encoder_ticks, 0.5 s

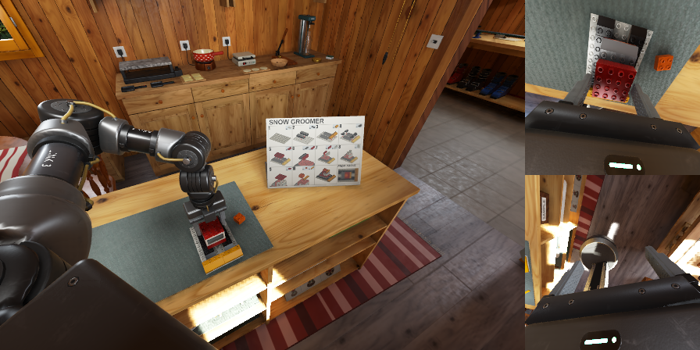R joints 136 40 -120 115 -78 31 159, 460 -305 381, 0 0 -100, 0 -100 0, 110. L joints 90 59 -110 121 -73 -10 29, 405 377 105, 0 0 -100, 84 -54 0, 71. Torso joints 786. Base. Head 28 42. Camera 124 39 689, 66 35 -67, 47 -88 0
3597,2508,685,3362,1163,2406,3861,110,3075,2714,797,3428,1217,1931,2373,71,786,0,0,2048,2366,2525

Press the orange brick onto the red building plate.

3591,2508,688,3359,1161,2403,3859,110,3130,2647,761,3332,1237,1997,2430,71,787,0,0,2048,2365,2525
